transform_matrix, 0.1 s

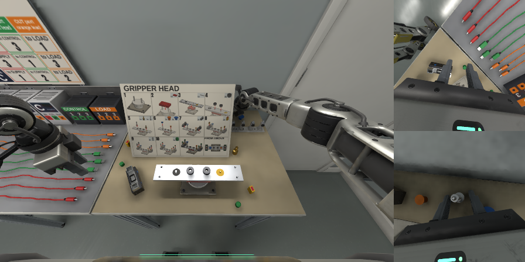R 680 -182 868, 47 17 -87, 33 -94 0, 43. L 301 350 990, 0 0 -100, 84 54 0, 34. Base. Head 0 49. Camera 118 0 1360, 66 0 -75, 0 -100 0
right matrix: 0.818 0.327 0.473 0.680 0.282 -0.945 0.166 -0.182 0.502 -0.002 -0.865 0.868; gripper: 0.043
left matrix: -0.543 0.840 0.005 0.301 0.840 0.543 -0.002 0.350 -0.005 0.003 -1.000 0.990; gripper: 0.034
base: 0.000 0.000 0.000
head: 0.000 0.851

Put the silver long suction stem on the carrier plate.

right matrix: 0.818 0.327 0.473 0.680 0.286 -0.945 0.159 -0.182 0.499 0.006 -0.867 0.869; gripper: 0.003
head: 0.000 0.850
